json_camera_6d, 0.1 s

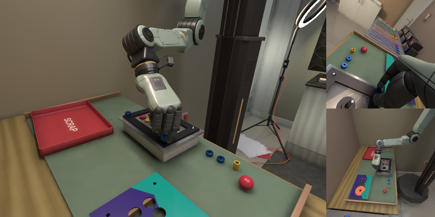R 5 70 501, -3 91 41, 49 37 -79, 6, tips 19 39 149, 21 74 150, 9 54 75, -14 52 67. Base. Camera 1166, 3 -91 -41
{"arm": {"position": [0.005, 0.070, 0.501], "rotation": [0.871, -0.180, 0.457, 0.491, 0.367, -0.790], "gripper": 0.006, "thumb": [0.019, 0.039, 0.149], "index": [0.021, 0.074, 0.150], "middle": [0.009, 0.054, 0.075], "ring": [-0.014, 0.052, 0.067]}, "base": [0.000, 0.000, 0.000]}

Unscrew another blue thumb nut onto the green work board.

{"arm": {"position": [0.005, 0.069, 0.500], "rotation": [0.696, -0.282, 0.660, 0.718, 0.306, -0.626], "gripper": 0.000, "thumb": [0.020, 0.050, 0.145], "index": [0.022, 0.064, 0.147], "middle": [0.009, 0.055, 0.075], "ring": [-0.014, 0.052, 0.067]}, "base": [0.000, 0.000, 0.000]}
